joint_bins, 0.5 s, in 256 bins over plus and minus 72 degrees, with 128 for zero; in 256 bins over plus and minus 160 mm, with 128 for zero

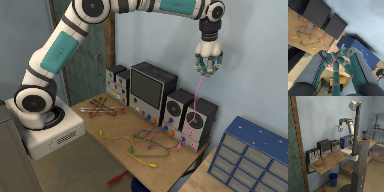R joints 30 29 68 0 70 78, 640 -337 513, 20 -11 -97, -32 -95 5, 8, tips 0 -11 146, 18 -6 145, 6 8 146, -8 12 145, -14 -6 145. Torso joints 894. Base. Camera -96 -623 853, 63 55 -55, 69 -72 7

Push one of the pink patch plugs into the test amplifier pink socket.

128 128 128 128 128 128 0 128 128 128 128 128 128 128 128 128 128 128 128 128 128 128 128 128 128 128
